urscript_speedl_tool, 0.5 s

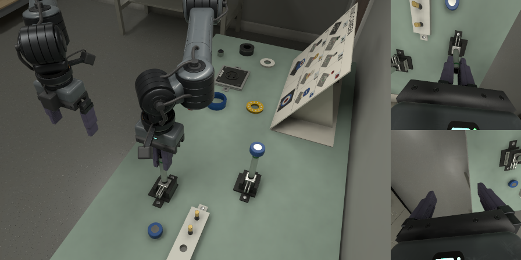R -285 515 523, 0 100 0, 92 0 -38, 94. L -75 579 458, -1 100 -1, -92 0 38, 15. Base. Camera 1563, 0 72 70, 100 0 0

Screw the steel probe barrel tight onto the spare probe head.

speedl(in_tool([0.000, 0.000, 0.000, 0.00, 0.00, 0.00]), a=5) # right
rq_move(0) # right
speedl(in_tool([0.000, 0.000, 0.001, 0.00, 0.00, 0.46]), a=5) # left
rq_move(181) # left
set_base([0.000, 0.000, 0.000])
